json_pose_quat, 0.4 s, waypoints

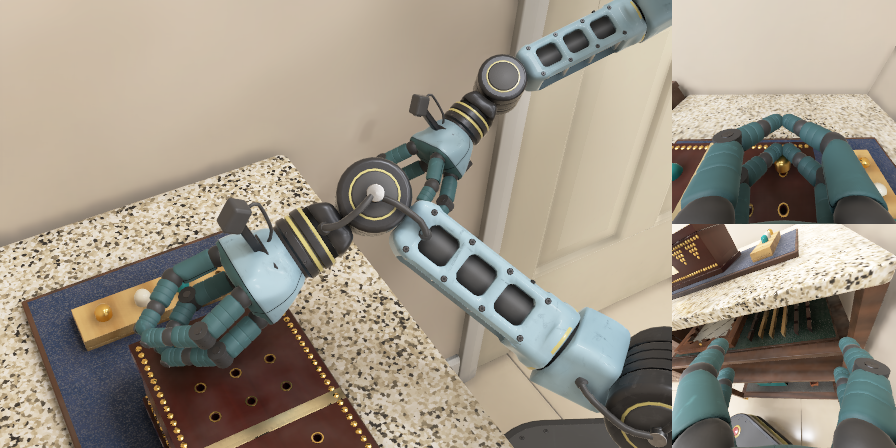R 394 -211 770, 68 57 -46, 49 -82 -30, 112, tips 19 -66 131, 19 66 131, -19 66 131, -19 -66 131. L 636 142 949, 85 39 -36, 42 -91 0, 0, tips 19 5 131, 19 -8 130, -19 -8 131, -19 5 131. Base. Camera 509 622 1545, -3 -72 -69, -100 4 1
{"right": {"position": [0.394, -0.211, 0.770], "rotation": [0.259, -0.839, -0.152, -0.453], "gripper": 0.112, "thumb": [0.019, -0.066, 0.131], "index": [0.019, 0.066, 0.131], "middle": [-0.019, 0.066, 0.131], "ring": [-0.019, -0.066, 0.131]}, "left": {"position": [0.636, 0.142, 0.949], "rotation": [0.123, -0.805, -0.177, -0.553], "gripper": 0.000, "thumb": [0.019, 0.005, 0.131], "index": [0.019, -0.008, 0.130], "middle": [-0.019, -0.008, 0.131], "ring": [-0.019, 0.005, 0.131]}, "base": [0.000, 0.000, 0.000]}

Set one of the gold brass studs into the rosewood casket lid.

{"left": {"position": [0.633, 0.140, 0.950], "rotation": [0.123, -0.806, -0.176, -0.552], "gripper": 0.001, "thumb": [0.019, 0.003, 0.130], "index": [0.019, -0.005, 0.129], "middle": [-0.019, -0.004, 0.129], "ring": [-0.019, 0.001, 0.129]}}
